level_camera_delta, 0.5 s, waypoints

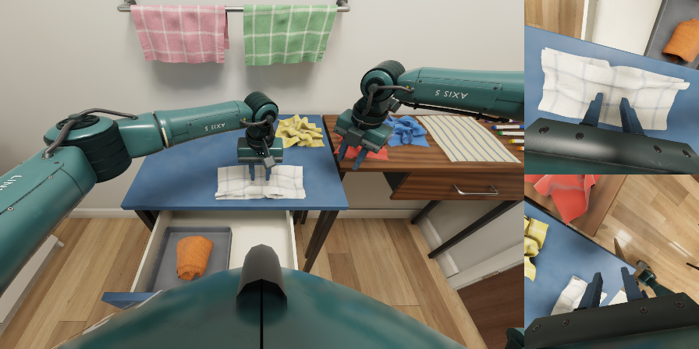R 225 394 404, 0 100 1, 71 1 -70, 34. L -5 460 410, -1 100 0, -100 -1 0, 31. Base. Head 0 48. Camera 667, 0 74 67, 100 0 0

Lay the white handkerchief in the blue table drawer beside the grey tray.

R500500500 L501515500500500499507 E500500
